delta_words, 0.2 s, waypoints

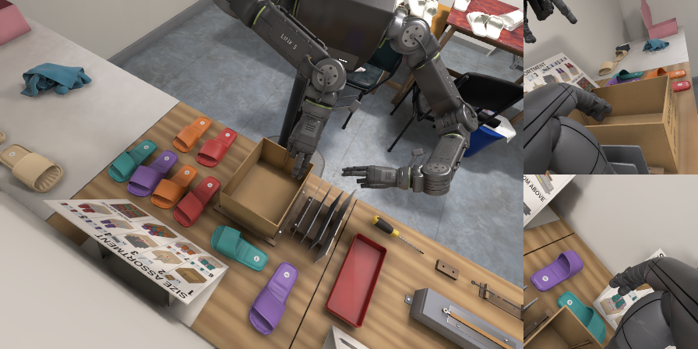R 162 548 377, 0 100 0, -35 0 -94, 81, tips 13 -11 103, 20 89 104, 5 90 105, -8 33 56, -18 32 50. L 370 680 423, -33 86 38, 94 32 8, 81, tips 13 11 103, 20 -89 104, 5 -90 105, -8 -34 56, -18 -33 50. Base. Camera 1690, 9 86 51, 99 -11 0

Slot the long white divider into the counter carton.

R right 1 tipaway 0t500500500i500500500m500500500r500500500l500500500 L left 59 down 14 near 7 tipnear 10 cw 18t500500500m500500500r500500500l500500500 B500500500
